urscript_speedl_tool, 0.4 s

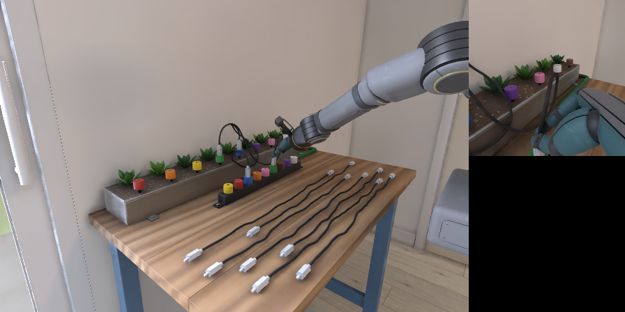R 129 264 857, -61 70 37, 47 -5 88, 0, tips 13 31 104, 14 44 105, 5 37 56. Base. Camera 354, 0 30 95, 100 1 0

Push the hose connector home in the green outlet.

speedl(in_tool([-0.014, -0.004, 0.014, 0.00, 0.00, 0.00]), a=5)
rq_move(255)
set_thumb([0.000, 0.000, 0.000])
set_index([0.000, 0.000, 0.000])
set_middle([0.000, 0.000, -0.003])
set_base([0.000, 0.000, 0.000])
